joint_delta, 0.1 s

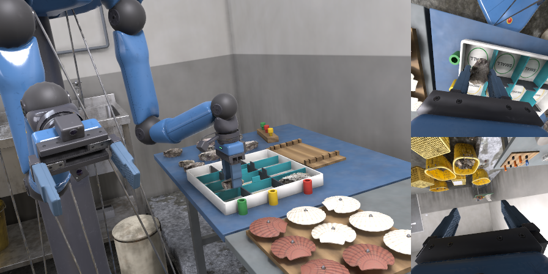R joints 32 -6 142 1 -72 0, 459 -453 326, 77 -47 -43, 53 85 0, 94. L joints -11 -4 116 0 -112 58, 395 153 77, 0 1 -100, -73 68 1, 40. Torso joints 697. Base. Camera 800 -798 501, -43 86 -26, 90 41 -13

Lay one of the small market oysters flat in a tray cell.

R500500500501500500500 L490500483504518516495 B500500500
